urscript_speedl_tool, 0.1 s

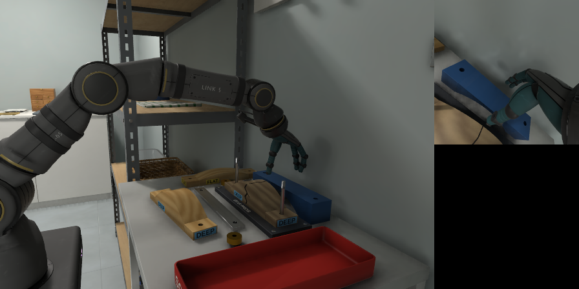R 172 205 694, -3 100 8, 92 0 40, 77, tips 13 -5 104, 18 84 106, 3 84 106. Base. Camera 1118, 0 20 98, 100 -1 0

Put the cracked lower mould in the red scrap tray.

speedl(in_tool([0.007, -0.134, -0.032, 0.02, 0.80, 0.02]), a=5)
rq_move(13)
set_thumb([0.000, 0.000, 0.000])
set_index([0.000, 0.000, 0.000])
set_middle([0.000, 0.000, 0.000])
set_base([0.000, 0.000, 0.00])
